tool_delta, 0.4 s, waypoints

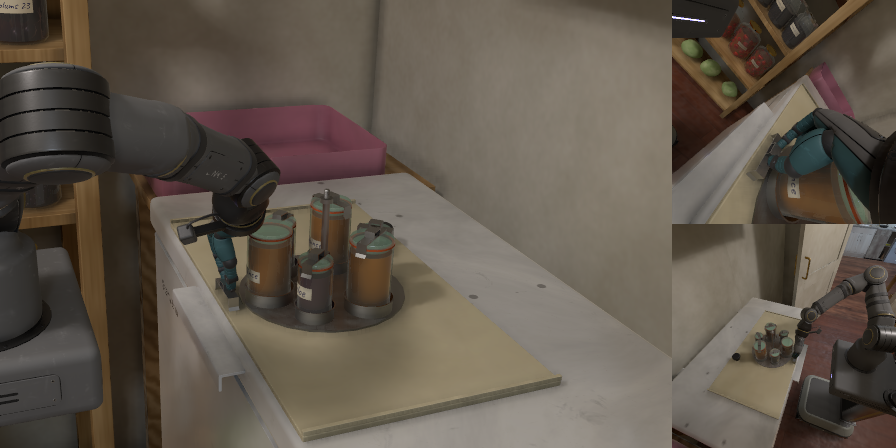R -119 523 1036, 11 99 4, -38 0 92, 5, tips 13 26 104, 13 52 105, 5 37 60. Base. Camera 562, 2 39 92, 100 -5 0

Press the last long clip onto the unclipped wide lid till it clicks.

R495500453500500500495t501510497i502490497m500500496 B500500500
